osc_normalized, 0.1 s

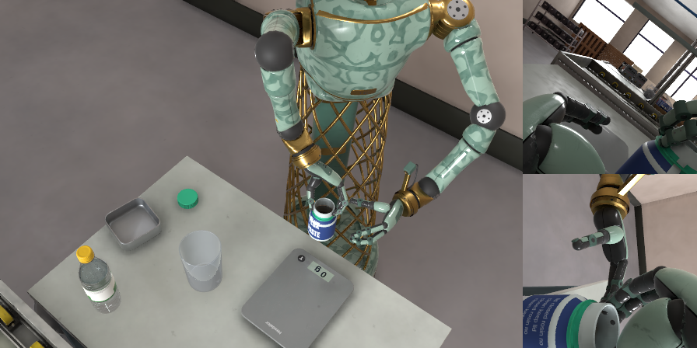R 368 -126 157, 46 -16 -87, 31 95 -1, 38, tips 13 14 105, 18 66 105, 4 63 105. L 378 -56 119, -17 -98 -8, -98 18 0, 81, tips 13 10 103, 18 -89 104, 3 -89 105. Camera 1086 -331 1182, -63 6 -78, 10 99 -1

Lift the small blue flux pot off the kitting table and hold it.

[0.000, 0.000, 0.000, 0.000, 0.000, 0.000, 0.44, 0.000, 0.000, 0.000, 0.000, 0.000, 0.000, 0.000, 0.000, 0.000, -0.019, -0.110, -0.011, 0.000, 0.000, 0.000, -1.00, 0.000, 0.000, 0.000, 0.000, 0.000, 0.000, 0.000, 0.000, 0.000]
